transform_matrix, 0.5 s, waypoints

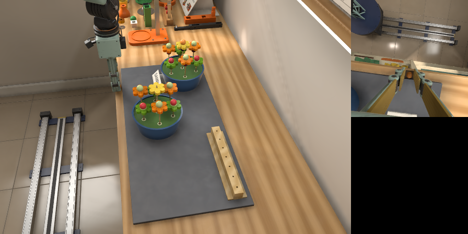R 466 677 827, 0 0 -100, 0 100 0, 30. Camera 534 -356 1648, 12 69 -71, 99 -17 1
matrix: -1.000 -0.001 0.000 0.466 -0.001 1.000 -0.005 0.677 0.000 -0.005 -1.000 0.827; gripper: 0.030

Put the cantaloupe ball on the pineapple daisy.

matrix: -1.000 -0.002 -0.001 0.466 -0.002 1.000 -0.005 0.677 0.001 -0.005 -1.000 0.827; gripper: 0.019
